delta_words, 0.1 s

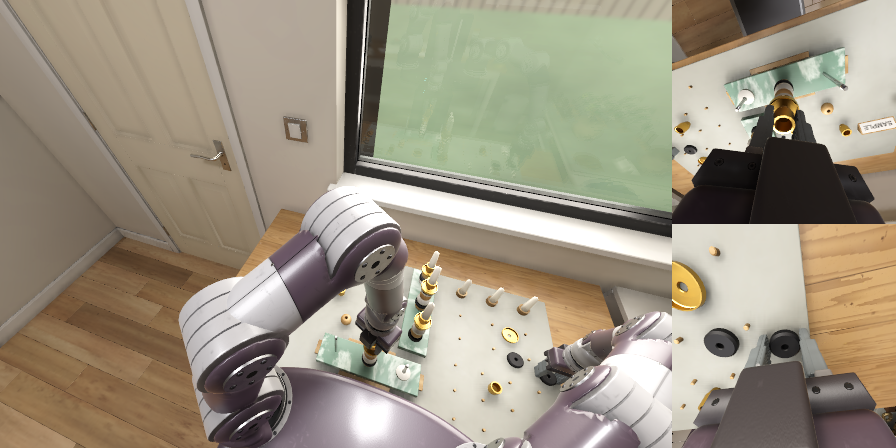R 613 879 215, -1 100 0, 94 0 -34, 43. L 93 713 247, -1 100 0, -70 0 71, 29. Base. Camera 903, 0 74 68, 100 0 0

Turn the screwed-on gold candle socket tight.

R right 0 tipaway 0 close 10 L away 1 tipaway 0 open 10 B500500500
